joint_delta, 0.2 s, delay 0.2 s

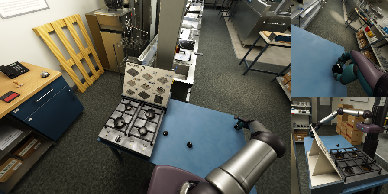R joints 39 89 12 36 5 20 -27, 695 -391 17, 0 0 -100, 94 -34 0, 30, tips 15 25 124, 23 70 125, 6 70 125, -10 40 64, -21 39 58. Torso joints 823. Base. Camera 17 179 887, 62 23 -75, 35 -94 0

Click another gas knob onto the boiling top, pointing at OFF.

R499388475640507465542485t502522493i499488497m500489496r500500495l501500497 B500500500
